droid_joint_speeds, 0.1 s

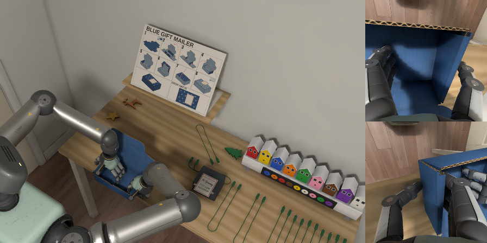R joints 98 41 -124 107 -40 8 65, 491 -113 803, 0 40 -92, -1 92 40, 10, tips 0 -16 143, 23 12 146, 0 12 146, -23 12 146. L joints 103 4 -125 91 -66 12 86, 508 66 812, 0 18 -98, -2 98 18, 121, tips 0 70 145, 23 -69 146, 0 -68 147, -23 -68 147. Torso joints 686. Base. Camera -123 -682 2243, 57 32 -75, 52 -85 3

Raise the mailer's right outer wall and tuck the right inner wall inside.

[0.12, -0.42, 0.36, -0.15, -0.92, 0.01, 0.29, 0.89, 0.000, -0.036, 0.002, 0.000, 0.034, 0.005, 0.000, 0.035, -0.004, 0.000, 0.039, 0.005, -0.01, -0.03, 0.00, -0.02, -0.01, 0.00, 0.02, 0.04, 0.000, 0.000, 0.000, 0.000, 0.000, 0.000, 0.000, 0.000, 0.000, 0.000, 0.000, 0.000, 0.004, 0.000, 0.000, 0.01]
